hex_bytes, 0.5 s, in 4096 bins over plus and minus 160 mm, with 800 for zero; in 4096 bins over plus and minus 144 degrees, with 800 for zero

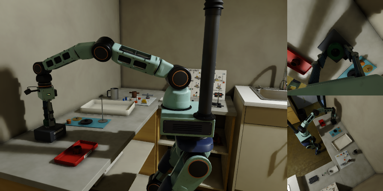R -505 394 1009, 1 100 0, -65 0 76, 68. Camera 494, 0 24 97, 100 -1 0

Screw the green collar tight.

7FE8057FF7FE80047E82B
